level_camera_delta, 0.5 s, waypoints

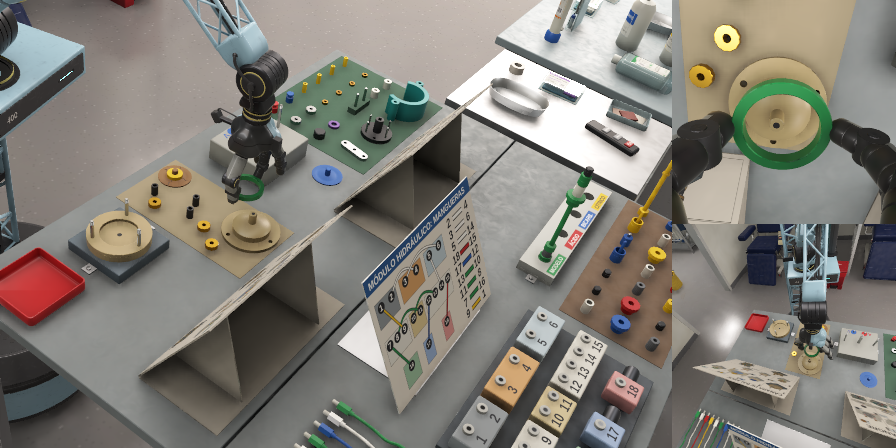R 0 1110 1322, -1 100 0, 48 0 88, 74, tips 0 -51 176, 30 95 176, 0 46 177, -30 95 177. Base. Camera 1239, 12 67 74, 98 -18 0

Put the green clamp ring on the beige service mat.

R524543481499511499485t500521497i500499500m500469493r500500500 B500500500
